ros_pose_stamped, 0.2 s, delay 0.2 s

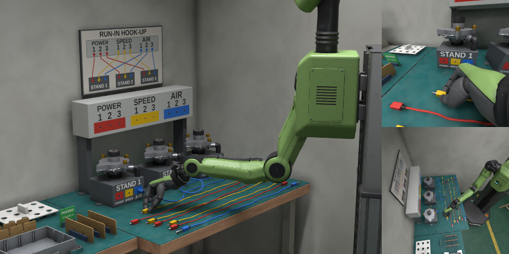R 633 -125 15, 32 45 -83, 82 -58 0, 0, tips 15 36 124, 16 58 125, 6 44 72, -10 40 64. Base. Camera 43 1784 733, 22 -95 -21, -98 -22 -1
pose: {position: {x: 0.6325, y: -0.1249, z: 0.0152}, orientation: {x: -0.850, y: -0.440, z: -0.259, w: 0.132}}
gripper: {position: 0.0000}
thumb: {thumb_x: 0.0152, thumb_y: 0.0361, thumb_z: 0.1236}
index: {index_x: 0.0158, index_y: 0.0583, index_z: 0.1249}
middle: {middle_x: 0.0064, middle_y: 0.0438, middle_z: 0.0721}
ring: {ring_x: -0.0097, ring_y: 0.0401, ring_z: 0.0644}
base: {forward: 0.0000, left: 0.0000, turn_left: 0.000}

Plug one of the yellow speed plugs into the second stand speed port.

pose: {position: {x: 0.6320, y: -0.1273, z: 0.0241}, orientation: {x: -0.850, y: -0.440, z: -0.259, w: 0.131}}
thumb: {thumb_x: 0.0182, thumb_y: 0.0622, thumb_z: 0.1119}
index: {index_x: 0.0208, index_y: 0.0335, index_z: 0.1129}
middle: {middle_x: 0.0064, middle_y: 0.0439, middle_z: 0.0676}
ring: {ring_x: -0.0097, ring_y: 0.0401, ring_z: 0.0604}
